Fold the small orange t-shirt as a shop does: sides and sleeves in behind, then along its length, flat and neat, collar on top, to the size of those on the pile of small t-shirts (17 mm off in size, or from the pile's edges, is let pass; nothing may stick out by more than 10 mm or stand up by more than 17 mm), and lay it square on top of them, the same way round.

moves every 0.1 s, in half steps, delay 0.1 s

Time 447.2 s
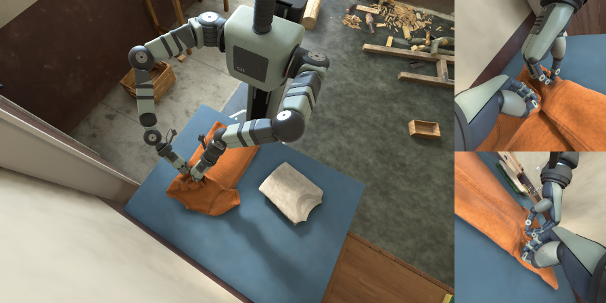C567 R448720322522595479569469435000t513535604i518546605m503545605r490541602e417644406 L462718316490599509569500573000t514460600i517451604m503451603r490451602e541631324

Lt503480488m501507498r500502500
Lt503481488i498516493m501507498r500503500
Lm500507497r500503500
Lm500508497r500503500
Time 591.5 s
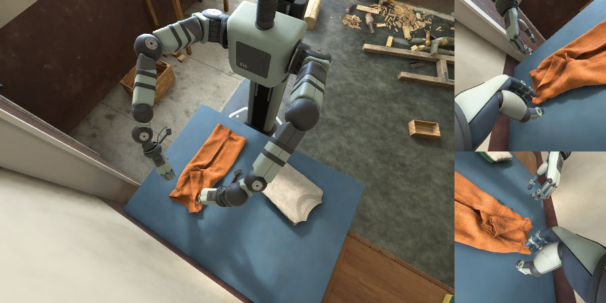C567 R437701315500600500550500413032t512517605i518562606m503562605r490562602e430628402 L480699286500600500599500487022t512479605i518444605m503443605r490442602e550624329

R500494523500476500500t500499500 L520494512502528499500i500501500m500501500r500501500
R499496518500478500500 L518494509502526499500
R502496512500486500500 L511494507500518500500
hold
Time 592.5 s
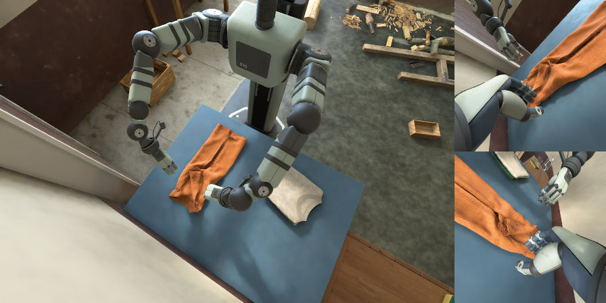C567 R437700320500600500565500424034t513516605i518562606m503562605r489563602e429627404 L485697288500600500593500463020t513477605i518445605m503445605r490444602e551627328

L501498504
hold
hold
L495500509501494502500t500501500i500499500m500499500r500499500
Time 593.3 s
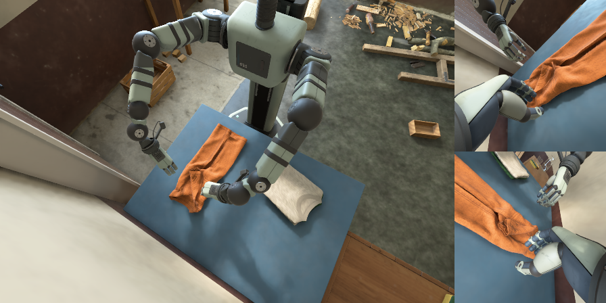C567 R437700320500600500565500424034t513516605i518562606m503562605r489563602e429627404 L482698291498600501596502472023t512479605i518443605m503443605r490442602e551623329

L476506534501484504500t500501500i500499500m500499500r500499500e499486506
L475504533501484504500t500503500i500497500m500497500r500497500
L478504530501484504500t500501500i500499500m500499500r500499500
L481504528501486504500t500503500i500497500m500497500r500497500
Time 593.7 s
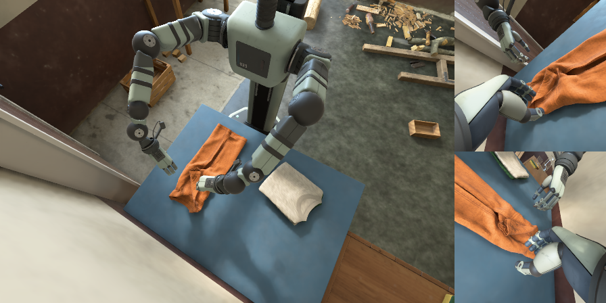C567 R437700320500600500565500424034t513516605i518562606m503562605r489563602e429627404 L476699298495600501598505483027t512481605i518441605m503441605r490440602e551619331

L485502523500486503500
L493500513500490503500
hold
hold
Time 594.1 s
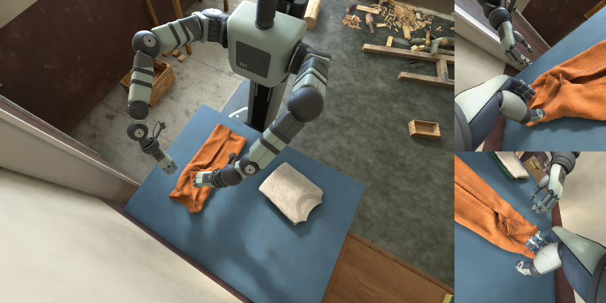C567 R437700320500600500565500424034t513516605i518562606m503562605r489563602e429627404 L474700301493600501599507491031t512483605i518438605m503438605r490438602e550616332

hold
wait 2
L503498500
hold
hold
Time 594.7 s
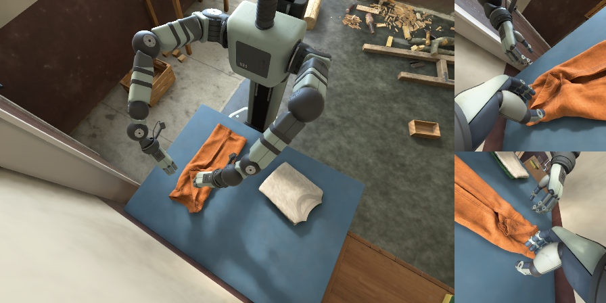C567 R437700320500600500565500424034t513516605i518562606m503562605r489563602e429627404 L474700301493600501599507491032t512483605i518438605m503438605r490438602e551616332

hold
L496506508501504504500
L488512514501506507500
L479520519500508510500
L476522522500508510500
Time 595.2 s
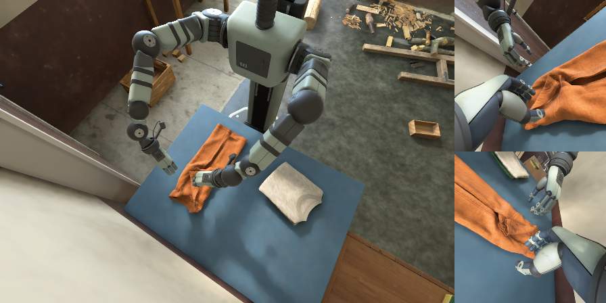C567 R437700320500600500565500424034t513516605i518562606m503562605r489563602e429627404 L472702303490599501599510488032t512483605i518438605m503438605r490438602e550618332

L475524523502506509500
L476526524502506509500
L481528521502508512500
L486526514500508510500
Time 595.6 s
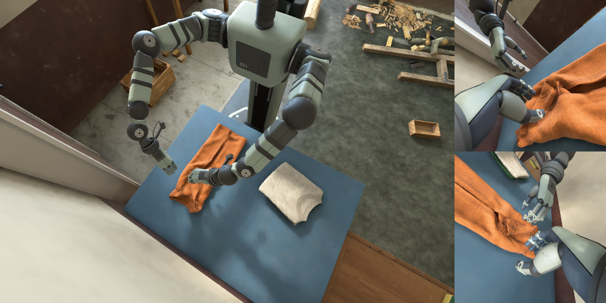C567 R437700320500600500565500424034t513516605i518562606m503562605r489563602e429627404 L466707307483599503597517484032t512483605i518438605m503438605r490438602e548624330

L492524509501504507500
L496524508501502504500
L499526506501500504500
L498524504501500504500
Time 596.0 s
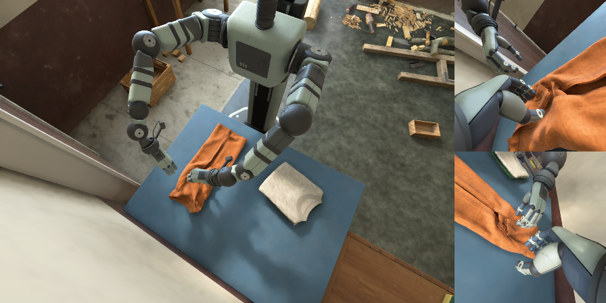C567 R437700320500600500565500424034t513516605i518562606m503562605r489563602e429627404 L464713309479598505596522481032t512483605i518438605m503438605r490438602e547630329

L500520503
L500514503500500503500t500499500i500502500m500502500r500502500
hold
L500500503t500497500r500501500
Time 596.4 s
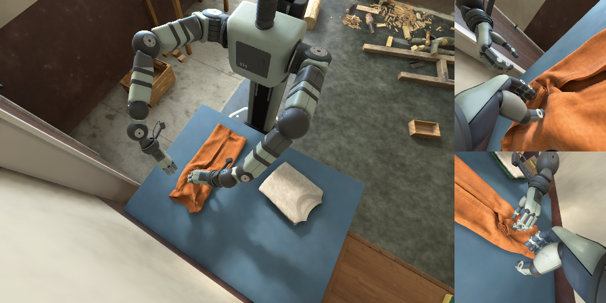C567 R437700320500600500565500424034t513516605i518562606m503562605r489563602e429627404 L464717309477597505595524481030t512483605i518439605m503439605r490438602e546634328

Lt501494499i500503500m500502500r500504500
L500498503t502481495i500510498m500505498r500507500
Lt503470488i499517495m500510497
L500498503t504466483i499520492m500512496r500505500
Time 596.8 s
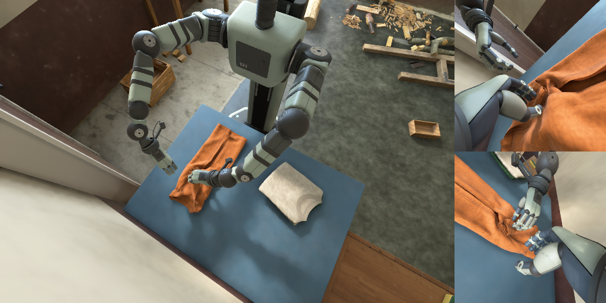C567 R437700320500600500565500424034t513516605i518562606m503562605r489563602e429627404 L464717309477597505595524481012t514470602i518446604m503443604r490444602e546634328

L500498503t503477487i500515494m500510497r500504500
L500500503t503482490i500515494r500504500
L500500503t503482489i499517493m501505498r500504500
L500498503499500498500t502482489i498518493m501505499r500504500
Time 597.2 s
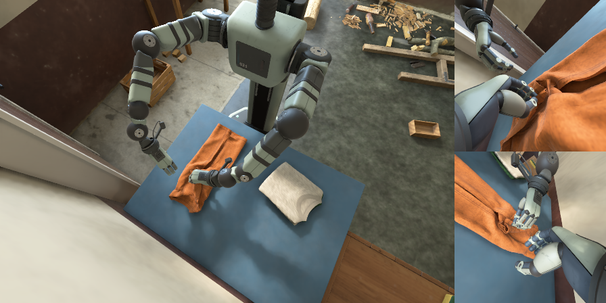C567 R437700320500600500565500424034t513516605i518562606m503562605r489563602e429627404 L463717309477597505595524481000t515458599i518449604m503453602r490449602e546634328

Lt503481489i500519493r500503500
L501498502t504481488i502520492m500506499r500503500
Lt504479487i502521491m500507498
Lt503478486i500522490r500503500
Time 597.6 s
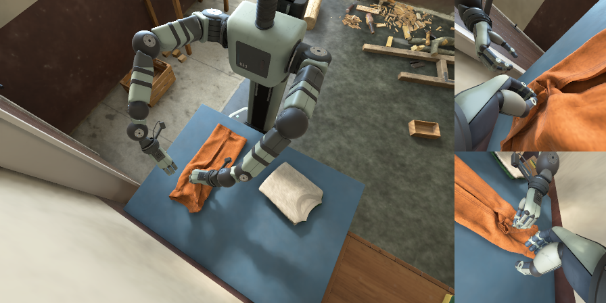C567 R437700320500600500565500424034t513516605i518562606m503562605r489563602e429627404 L463717309477597504595523481000t516457599i519450605m504455603r490453602e545634329

Li497522489m500506497
L500498503t502478486i497524490r500502500
L500498503500500497500i499524489
L501496502r500501500
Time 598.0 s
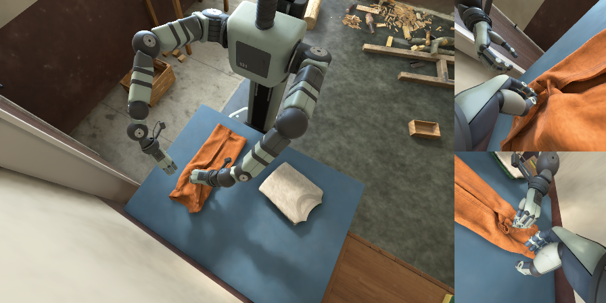C567 R437700320500600500565500424034t513516605i518562606m503562605r489563602e429627404 L463717309478597504595523481000t515457599i518449606m503457602r490456602e545634329

Lt503477485i498525488m501506498r500502500
L503494503499500498500
Lt503477484
Lt503477484i498526488m501506497r500501500
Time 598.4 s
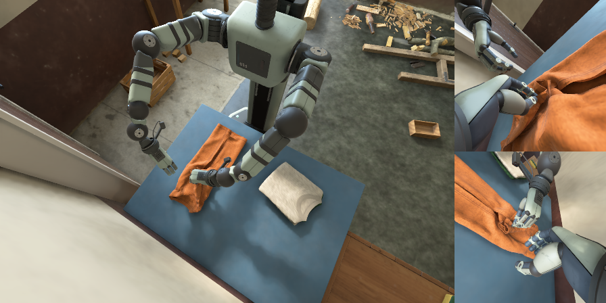C567 R437700320500600500565500424034t513516605i518562606m503562605r489563602e429627404 L463716309479598504596521481000t515456600i518449606m503458603r490458602e545633329

Lt503476484
hold
Lt503476483i497527487r500501500
Lt503480486m501505498
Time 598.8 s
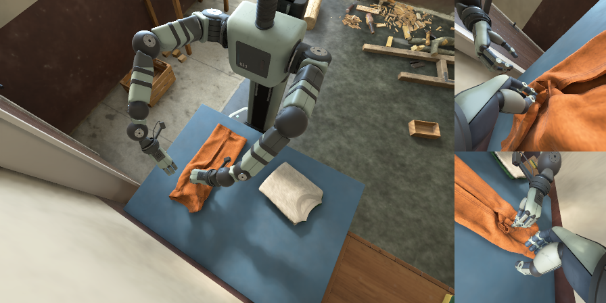C567 R437700320500600500565500424034t513516605i518562606m503562605r489563602e429627404 L463716309479598504596521481000t515451598i519448607m503460602r490458602e544633329

Li496528486r500501500
hold
Li496529486
hold
Lt503480486
Lr500501500
hold
Lt503480485m501506496
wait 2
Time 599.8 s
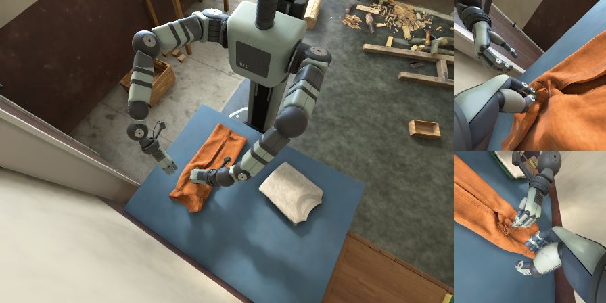C567 R437700320500600500565500424034t513516605i518562606m503562605r489563602e429627404 L463716309479598504596521481000t516452599i519447607m504460603r490460602e544633329

hold
L503492500500500497500
L502486499499502496500
L502478499499502496500
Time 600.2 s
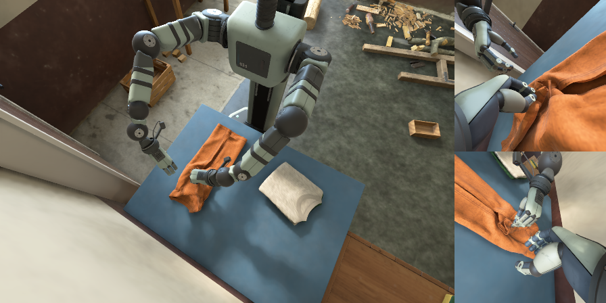C567 R437700320500600500565500424034t513516605i518562606m503562605r489563602e429627404 L463716309481598504596520481000t517452599i520447607m506459603r490460602e544633329

L502474499499502496500
L502472499499502496500
L502474499498504494500
L502478499
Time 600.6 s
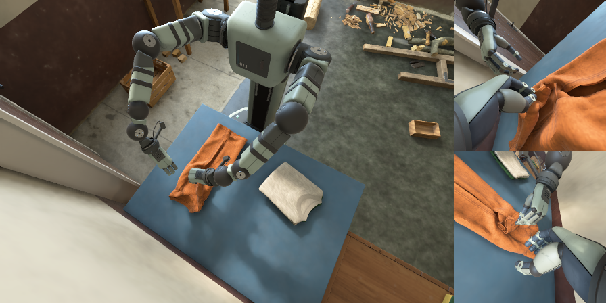C567 R437700320500600500565500424034t513516605i518562606m503562605r489563602e429627404 L463711308484599504596517479000t517452599i520447607m506459603r490460602e544629330

L502480499499502496500
hold
L501494502
hold
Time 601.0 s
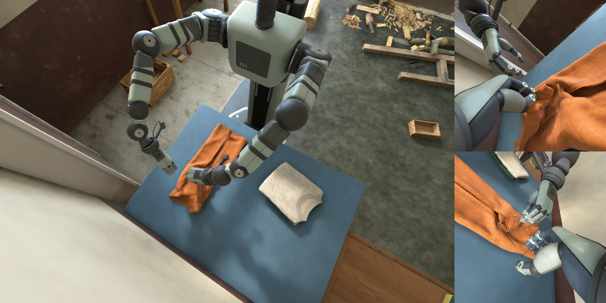C567 R437700320500600500565500424034t513516605i518562606m503562605r489563602e429627404 L463708308486599503596514478000t517452599i520447607m506459603r490460602e543627331

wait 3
L502490499499502498500
L502482496499504496500
L499474493498506494500
L499472493498506494500
L500470490499506496500
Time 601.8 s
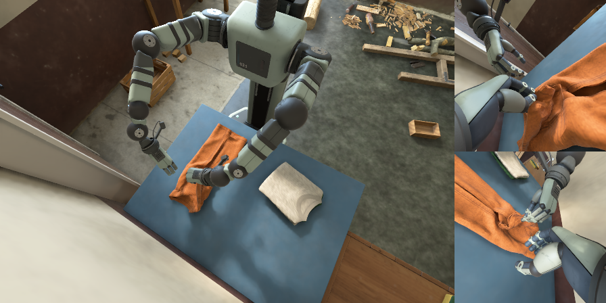C567 R437700320500600500565500424034t513516605i518562606m503562605r489563602e429627404 L463705307489599503596512475000t517452599i520447607m506459603r490460602e543626332

L502470490499504496500
L504470489499504496500
L507472489499504496500
L510478490499506496500
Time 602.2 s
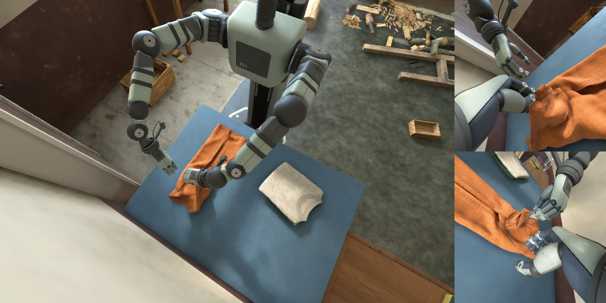C567 R437700320500600500565500424034t513516605i518562606m503562605r489563602e429627404 L463699304492600503596508472000t517452599i520447607m506459603r490460602e542624333

L514482492499506496500
L520482486496504495500
L526482484496504495500m498507496
L532484482499504496500
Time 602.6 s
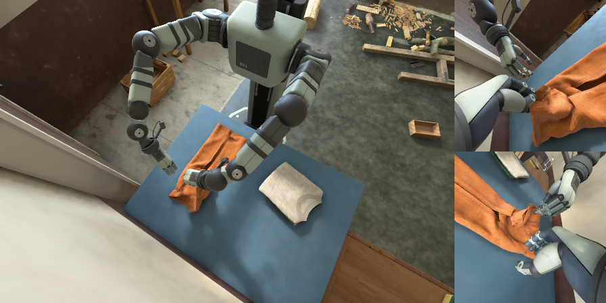C567 R437700320500600500565500424034t513516605i518562606m503562605r489563602e429627404 L465695302496600502595505468000t517452599i520447607m506459603r490460602e542623333

L533488481499506496500
L532490482499506496500
L530492483499506496500
L533498484
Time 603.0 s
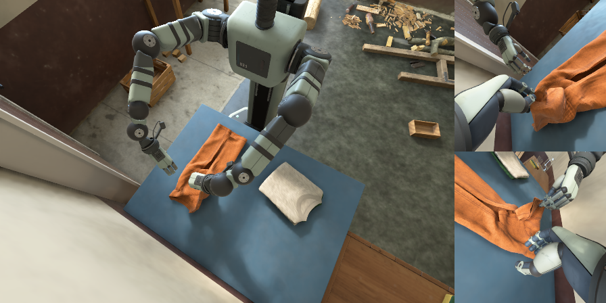C567 R437700320500600500565500424034t513516605i518562606m503562605r489563602e429627404 L471693297499600501594502465000t516451598i519447607m504461602r490460602e545623332

L533502484499504498500i497530485
L536508484
L535510482500504500500
L535514482500504500500
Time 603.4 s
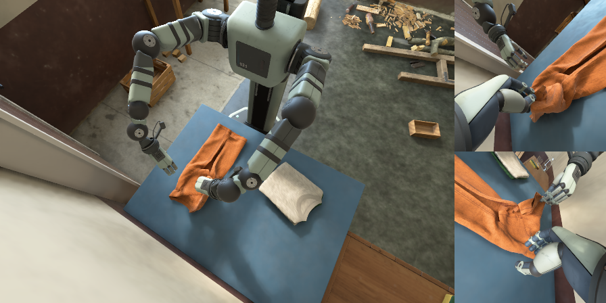C567 R437700320500600500565500424034t513516605i518562606m503562605r489563602e429627404 L478693293500600500593500462000t516451598i519447607m504461602r490460602e548623330

L535514482500504500500
L533514484500504500500
L530514486500504500500
L527512489500504500500
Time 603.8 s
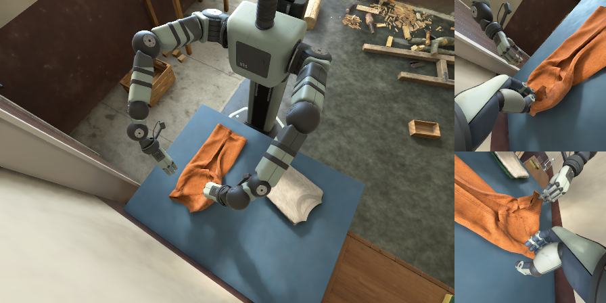C567 R437700320500600500565500424034t513516605i518562606m503562605r489563602e429627404 L484696289500600501591500459000t516451598i519447607m504462602r490460602e551627328

L522508492
L512504498
hold
hold
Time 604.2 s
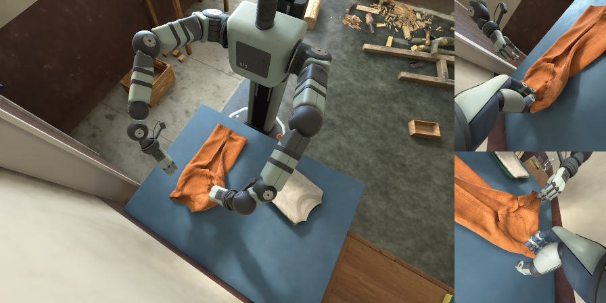C567 R437700320500600500565500424034t513516605i518562606m503562605r489563602e429627404 L489699287500600501591500458000t516451598i519447607m504462602r490460602e553629327

hold
L503498503
R507500505500504500500r500499500 L504498502498502501500
R514502512499514498500 L506500501
R525506516496520498500t500501500 L507502499
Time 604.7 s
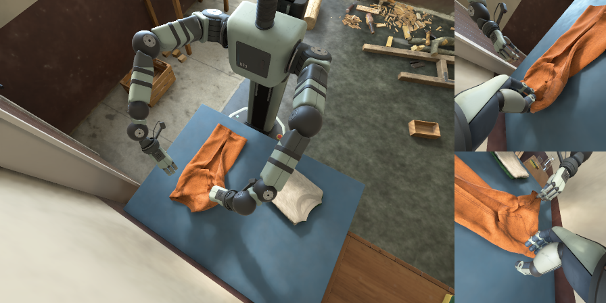C567 R437700320500600500564500423034t513516605i518562606m503562605r489563602e429627404 L489699287500600500590500457000t516451598i519447607m504462602r490460602e553629327

R532508520496524498500 L509504498501500502500
R538510521496524498500i500499500m500499500e484504521 L510504497
R542510523497524497500 L510506497501500502500
R544512523497522497500t500501500r500499500 L512506498501500502500
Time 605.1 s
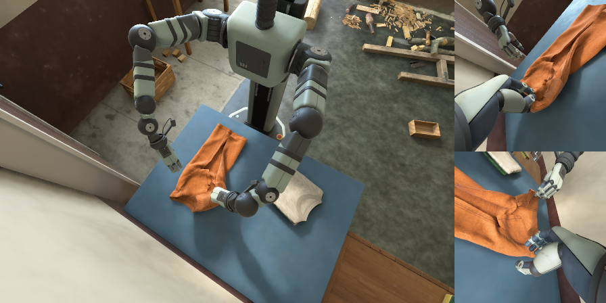C567 R443702323501600497551497414033t513517605i518562606m503562605r490562602e425625410 L490700286499600501590501457000t516451598i519447607m504462602r490460602e554631326

R544510523496522498500 L513506497
R542512523496524498500 L515508496500500503500
R539512520496524498500 L513508494
R537516517496520498500t500501500i500499500m500499500r500499500 L513506494
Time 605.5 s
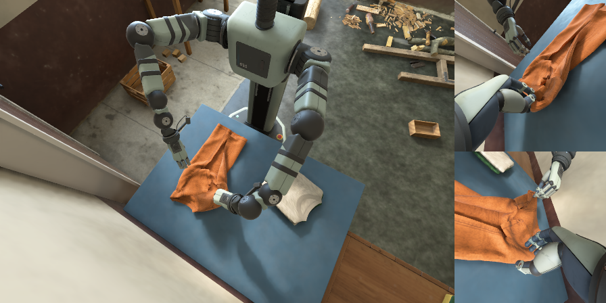C567 R452705327502600495536494407031t513517605i518561606m503561605r490562602e423625413 L492701284498600501590503457000t516451598i519447607m504462602r490460602e555633325

R535516515496518498500 L512506496501500502500
R534518514497516500500t500502500i500498500r500499500 L510506497
R534518511497514500500t500507499i499495499m500498500 L510506497501500502500
R533520509496514498500t500501500i500498500m500499500r500499500 L509502498
